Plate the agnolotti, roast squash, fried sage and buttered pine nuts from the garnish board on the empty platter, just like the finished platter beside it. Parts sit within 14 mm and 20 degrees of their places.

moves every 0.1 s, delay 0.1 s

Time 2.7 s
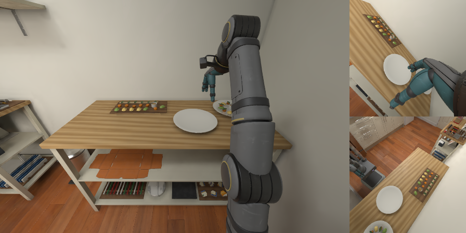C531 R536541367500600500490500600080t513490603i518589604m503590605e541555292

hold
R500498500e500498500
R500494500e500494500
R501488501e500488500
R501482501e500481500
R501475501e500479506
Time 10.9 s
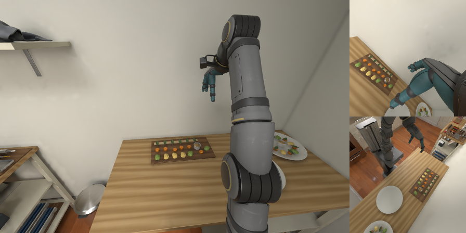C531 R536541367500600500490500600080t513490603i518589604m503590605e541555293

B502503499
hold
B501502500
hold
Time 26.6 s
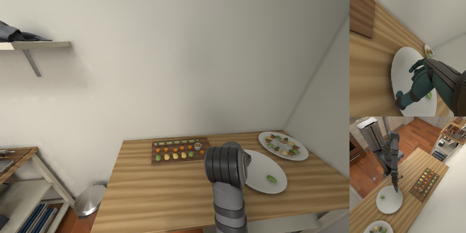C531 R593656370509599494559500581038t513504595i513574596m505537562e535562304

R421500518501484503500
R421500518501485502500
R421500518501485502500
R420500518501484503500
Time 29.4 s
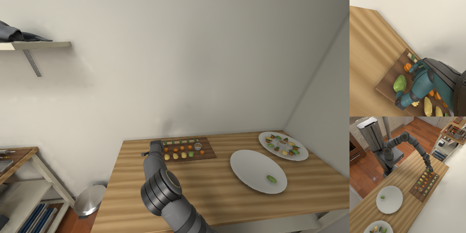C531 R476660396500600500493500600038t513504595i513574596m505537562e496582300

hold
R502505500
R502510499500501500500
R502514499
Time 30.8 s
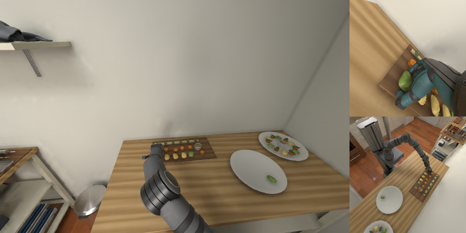C531 R476666396500600500494500600036t513506594i513572595m505537562e495585301

R500502501t499504497i500496498
R501502501t500505499i500496500
Rt500502500i500499500
R501501500t500502500i500498500m500500499
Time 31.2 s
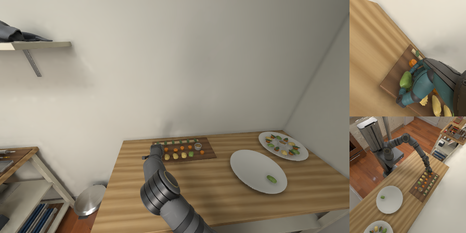C531 R476667396500600500494500600027t513512591i513567592m505537562e495586301

Rt500501500m500500501
Ri500497499m500500499
R501499500t500501500m500500498
R501497500t500502500
R501494500m500500498
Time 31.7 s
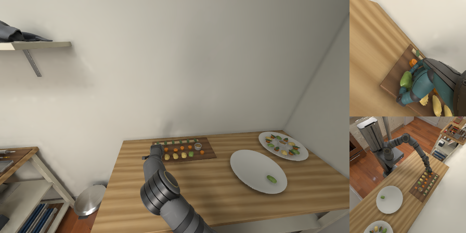C531 R476667396500600500494500600025t513513591i513565591m505537561e495586301

R503485500i500499500m500500498
R508475500
R528472500500501500500i500498500
R550475500500502500500
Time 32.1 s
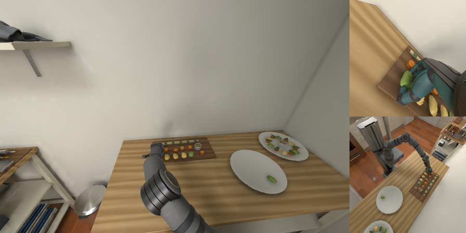C531 R477663396500600500494500600023t513514591i513564591m505537559e496584300

R570484500499504500500
R580491499499505500500
R583497499499506500500m500500501
R585499499500507500500e538481509
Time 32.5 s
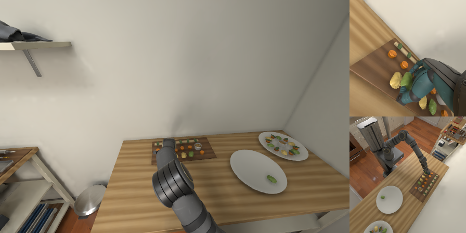C531 R496657396500600500498500600023t513514591i514563591m505537558e505573301

R585499500500508500500m500500502e538485509
R585499499500508499500e540488509
R585499499500508499500e542490510
R584500499500508499500
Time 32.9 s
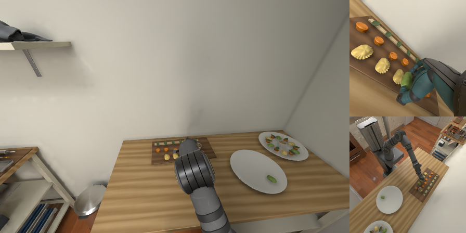C531 R525657396500600500507500600023t513515591i514563591m505537560e519567304

R584500500500508500500
R584500500500508500500
R585499500500508500500m500500501
R585499499500508500500
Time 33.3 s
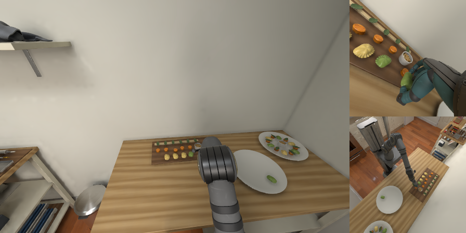C531 R553657396500600500516500599023t513515591i514563591m505537560e533566308

R585500499500508500500
R584500499500508500500
R584500499500508500500e534518512
R584500499500508500500
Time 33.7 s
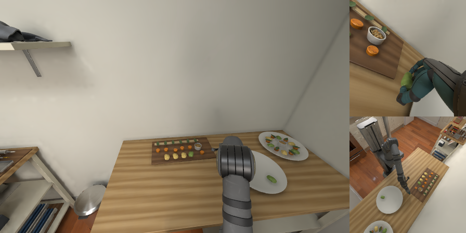C531 R581657396500600500525500597023t513515591i514563591m505537561e547569311

R584500500500508500500
R584500500500508499500
R583502499501507499500
R581506499501506499500
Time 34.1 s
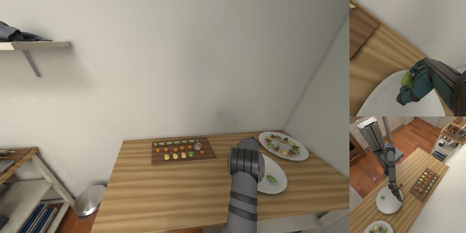C531 R609657396500600499534501594023t513515591i514563591m505537561e558577316

R570514499
R554520499
R532522500500501500500
R515520500
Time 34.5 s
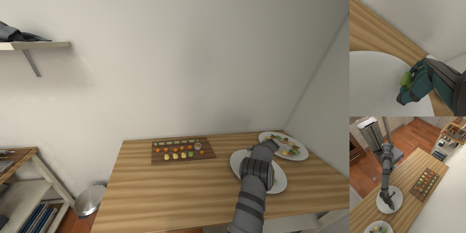C531 R634661396500600499539501592023t513515591i514563591m505537561e573592318

R505515501
R501510501
R500505501501500499500
R499503500
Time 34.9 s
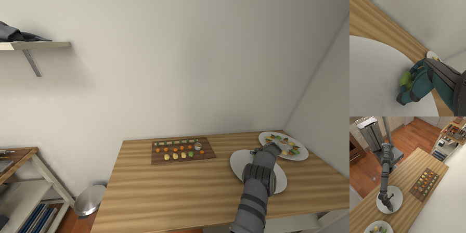C531 R638666396500600499539501592023t513515591i514563591m505537561e576599318

hold
hold
hold
hold
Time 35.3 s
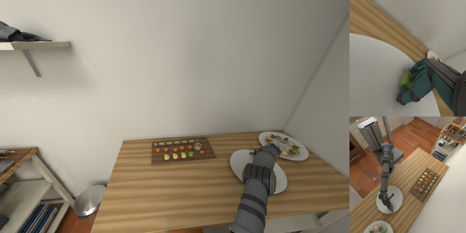C531 R638667396501600500539500592023t513515591i514563591m505537561e576599318

hold
R499499500
R498499500
hold
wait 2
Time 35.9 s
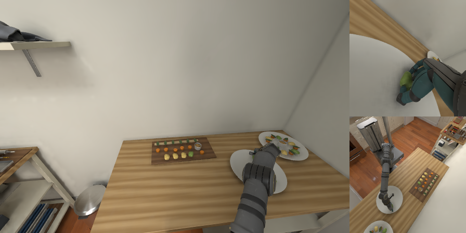C531 R637667396501600500539500592023t513515591i514563591m505537561e576598318

hold
R500499500t501499500i500501501
Rt500496502i499504503
R500498500t500492504i499509504m500500501
R500498500t499492504i499509504
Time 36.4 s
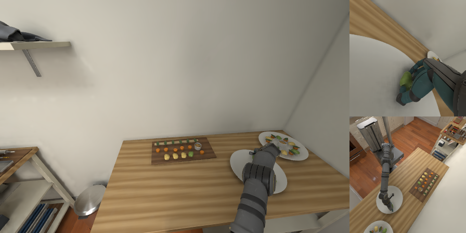C531 R637667396501600500539500592025t513513591i513565592m505537561e576598318

R500497500i500507502
R500495500t500497501i500505501
R498485500
R493475501i500501500
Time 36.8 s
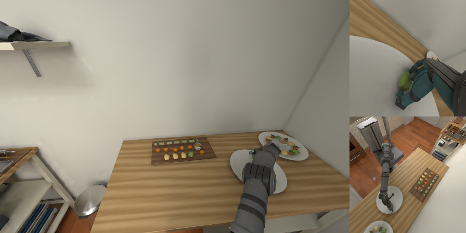C531 R637666396500600500539500592037t513506595i513573596m505537562e576598318

R474469502499498500500i500499500
R452471503499497499500e464457500
R432479504499495498500e453452498
R421489504499493498500e451456495
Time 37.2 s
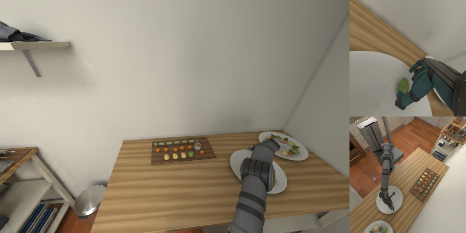C531 R630657397501600500538500593037t513505595i513574596m505537562e570589318

R417496504499492498500
R415499504498491497500
R415500504498491497500
R415500504498491497500
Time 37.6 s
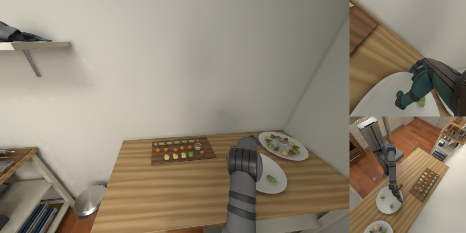C531 R604655398504600499530500596037t513505595i513574596m505537562e554575316

R416500504499491497500
R416500504499491497500
R415500504499491497500
R415499505499491497500
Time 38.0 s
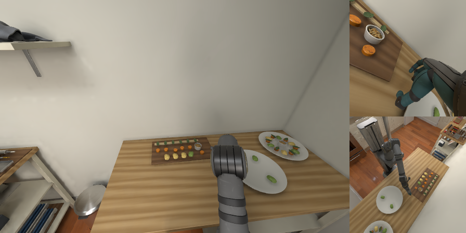C531 R575655399508600498519500598037t513505595i513574596m505537562e540569312

R416500505499491497500
R416500504499492497500
R418502504500492497500e450512491
R422505504500493498500
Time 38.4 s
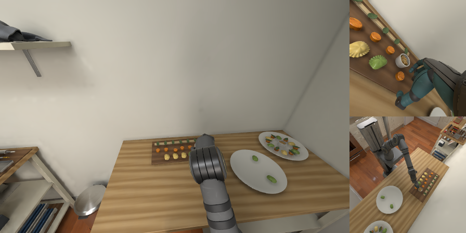C531 R547655401512599498509501600037t513505595i513574596m505537562e524569309

R435509504
R450512503
R469512501500499500500
R483509501
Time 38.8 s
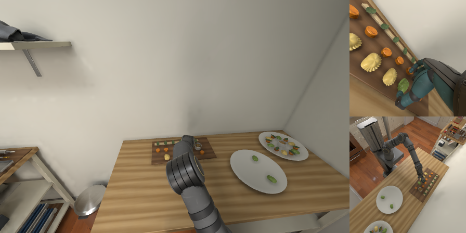C531 R524657402514599499503501600037t513505595i513574596m505537562e511575307

R493506500
hold
R500501500500500500500
hold
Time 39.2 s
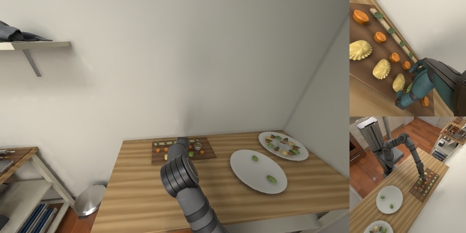C531 R519660402514599499503500600037t513505595i513574596m505537562e508577307

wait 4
R502499500
hold
hold
hold
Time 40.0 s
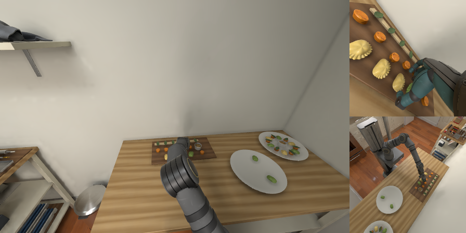C531 R519660402515599499503500600037t513505595i513574596m505537562e508577307

R501505501
R502510501500499500500
R502514501
R502515500
R502512500
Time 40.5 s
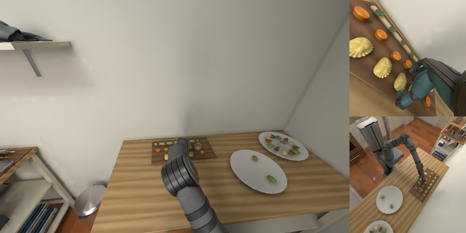C531 R520662402515599499502500600037t513505595i513574596m505537562e508578308

R501508500
R501504500
hold
hold
